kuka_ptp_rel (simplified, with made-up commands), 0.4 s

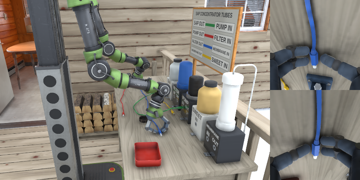R joints -6 3 70 -12 -102 4, 425 -236 2, 22 -21 -95, 97 15 19, 18, tips 0 -17 126, 12 18 131, -12 18 131. L joints 24 9 62 -26 -93 -22, 420 446 2, 18 22 -96, -98 13 -16, 19, tips 0 18 127, 12 -18 130, -12 -18 131. Torso joints 797. Base. Camera 185 -1171 621, 11 93 -36, 99 -13 -2

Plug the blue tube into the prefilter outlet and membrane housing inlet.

R: PTP_REL {A1 0.00, A2 -0.07, A3 0.10, A4 0.00, A5 0.00, A6 0.00}
R: GRIP(7.6)
R: SET_thumb({thumb_x 0.0, thumb_y 5.0, thumb_z -0.6})
R: SET_index({index_x 0.0, index_y -5.3, index_z -0.2})
R: SET_middle({middle_x 0.0, middle_y -5.7, middle_z -1.0})
L: PTP_REL {A1 0.02, A2 -0.08, A3 0.12, A4 0.00, A5 -0.01, A6 -0.03}
L: GRIP(8.6)
L: SET_thumb({thumb_x 0.0, thumb_y -4.0, thumb_z 0.3})
L: SET_index({index_x 0.0, index_y 5.3, index_z -0.2})
L: SET_middle({middle_x 0.0, middle_y 5.6, middle_z 0.0})
SET_base({forward 0.3, left 0.1, turn_left -0.01})
